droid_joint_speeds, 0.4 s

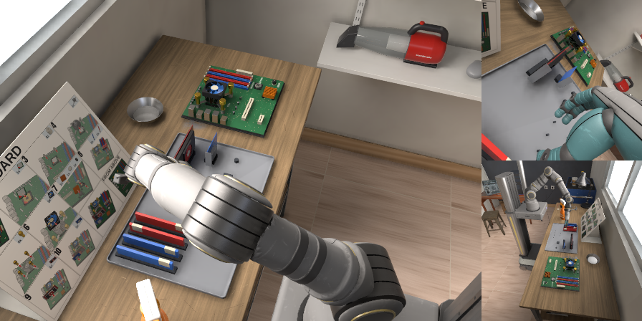R joints -26 44 -50 104 -3 42 77, 441 -196 113, -12 7 -99, -3 -100 -6, 46, tips 13 10 105, 20 68 106, 5 69 105. Torso joints 583. Base. Camera 157 344 926, 18 -63 -76, -95 -31 3

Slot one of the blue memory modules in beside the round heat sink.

[-0.53, 0.75, 0.06, -0.63, -0.11, 0.73, 0.68, 0.79, 0.000, 0.027, 0.000, 0.000, -0.020, 0.001, 0.000, -0.023, 0.000, 0.000, 0.000, 0.000, 0.000]
